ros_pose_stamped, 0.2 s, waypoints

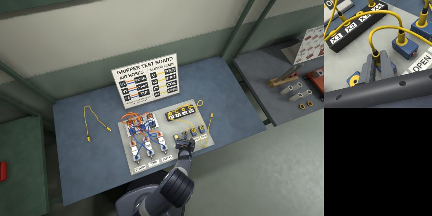R 379 -362 57, 72 -42 -55, -50 -87 1, 13. Base. Camera 209 -102 1086, 35 -16 -92, -34 -94 3
pose: {position: {x: 0.3791, y: -0.3621, z: 0.0568}, orientation: {x: 0.851, y: -0.227, z: 0.456, w: 0.125}}
gripper: {position: 0.0126}
base: {forward: 0.0000, left: 0.0000, turn_left: 0.000}

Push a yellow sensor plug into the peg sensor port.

pose: {position: {x: 0.3794, y: -0.3613, z: 0.0521}, orientation: {x: 0.856, y: -0.229, z: 0.447, w: 0.121}}
gripper: {position: 0.0000}
base: {forward: 0.0001, left: 0.0001, turn_left: 0.000}
